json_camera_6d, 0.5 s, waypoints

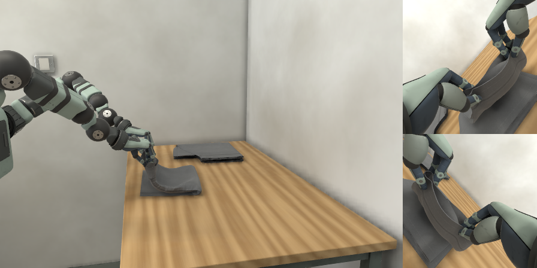R -179 95 1083, 28 86 43, 88 -41 25, 0, tips 14 30 104, 18 41 105, 6 44 106, -11 39 102. L -197 69 1196, 36 93 3, -92 35 16, 1, tips 15 -28 104, 18 -42 105, 7 -41 104, -10 -38 102. Base. Camera 419, -1 -98 -20
{"right": {"position": [-0.179, 0.095, 1.083], "rotation": [-0.386, -0.306, 0.870, 0.879, -0.407, 0.247], "gripper": 0.000, "thumb": [0.014, 0.030, 0.104], "index": [0.018, 0.041, 0.105], "middle": [0.006, 0.044, 0.106], "ring": [-0.011, 0.039, 0.102]}, "left": {"position": [-0.197, 0.069, 1.196], "rotation": [-0.141, 0.082, -0.987, -0.921, 0.354, 0.161], "gripper": 0.001, "thumb": [0.015, -0.028, 0.104], "index": [0.018, -0.042, 0.105], "middle": [0.007, -0.041, 0.104], "ring": [-0.010, -0.038, 0.102]}, "base": [0.000, 0.000, 0.000]}

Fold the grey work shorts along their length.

{"right": {"position": [-0.201, 0.119, 1.085], "rotation": [-0.398, -0.278, 0.874, 0.836, -0.502, 0.221], "gripper": 0.000, "thumb": [0.017, 0.063, 0.087], "index": [0.014, 0.020, 0.093], "middle": [0.004, 0.031, 0.099], "ring": [-0.011, 0.039, 0.103]}, "left": {"position": [-0.221, 0.092, 1.197], "rotation": [-0.152, 0.109, -0.982, -0.872, 0.454, 0.185], "gripper": 0.000, "thumb": [0.017, -0.060, 0.088], "index": [0.015, -0.020, 0.094], "middle": [0.004, -0.033, 0.100], "ring": [-0.010, -0.038, 0.102]}, "base": [0.000, 0.000, 0.000]}
